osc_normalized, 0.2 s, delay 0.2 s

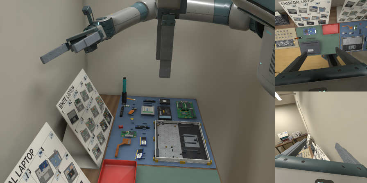R 778 31 482, 41 90 -13, 82 -42 -40, 128. L 486 194 513, 0 0 -100, 0 -100 0, 128. Base. Camera 550 908 736, -1 -92 -39, -100 -1 3

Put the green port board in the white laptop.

[-0.069, -0.273, -0.390, 0.113, 0.515, -0.337, -1.00, 0.000, 0.000, 0.000, 0.000, 0.000, 0.000, -1.00, 0.000, 0.000, 0.000]
